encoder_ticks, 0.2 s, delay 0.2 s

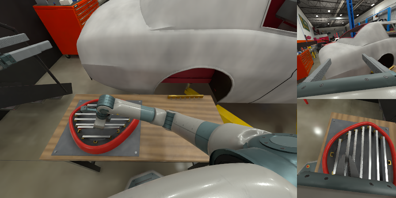R joints 40 2 -61 103 -141 90 2, 504 178 101, 14 42 -90, 95 -31 0, 12. L joints 39 46 -5 119 -102 55 -5, 674 257 544, 73 -68 -7, -68 -73 -1, 128. Torso joints 868. Base. Camera 129 -20 732, 60 -20 -77, -30 -95 0
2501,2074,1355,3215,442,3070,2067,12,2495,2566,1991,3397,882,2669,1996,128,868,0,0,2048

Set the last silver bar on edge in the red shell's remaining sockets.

2496,2054,1345,3178,425,3044,2059,0,2493,2565,1991,3398,882,2668,1995,128,869,0,0,2048
